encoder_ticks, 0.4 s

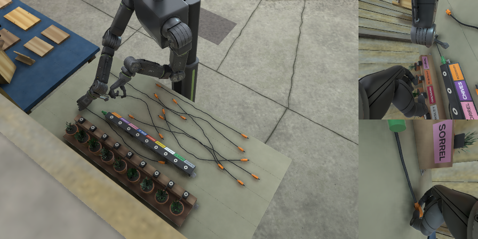R joints 42 0 -66 53 -16 -61 31, 614 -42 5, 27 -58 -77, 91 41 0, 2, tips 15 29 90, 15 49 91, 5 37 57, -8 34 51, -18 33 46. L joints -6 -7 -18 135 -28 -81 -38, 437 165 183, 30 57 -76, -88 47 0, 15, tips 14 -20 91, 14 -59 91, 5 -37 63, -8 -34 55, -18 -32 50. Torso joints 823. Base. Camera 614 990 1314, -28 -41 -87, -82 57 0
2520,2051,1300,2651,1869,1353,2405,2,15,29,90,15,49,91,5,37,57,-8,34,51,-18,33,46,1979,1969,1849,3585,1724,1128,1616,15,14,-20,91,14,-59,91,5,-37,63,-8,-34,55,-18,-32,50,823,0,0,2048

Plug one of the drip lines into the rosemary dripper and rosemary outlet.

2540,2132,1339,2845,1928,1246,2306,0,16,33,88,16,44,88,5,37,54,-8,35,48,-18,33,44,1978,1969,1848,3586,1724,1128,1616,15,14,-20,91,14,-59,91,5,-37,63,-9,-35,56,-18,-32,50,823,0,0,2048
